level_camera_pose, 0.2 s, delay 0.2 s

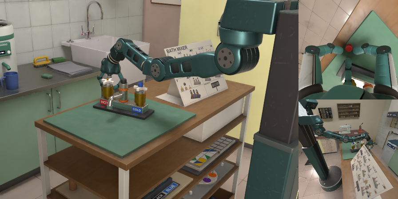R -170 521 1490, -5 100 6, 86 8 -51, 30, tips 0 -23 137, 20 11 136, -20 12 136. Base. Camera 568, 1 35 94, 100 -4 0
R458630623495600506586508449030t500500500i500500500m500500500 B500500500

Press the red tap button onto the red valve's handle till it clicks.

R458631622494600507585509449030
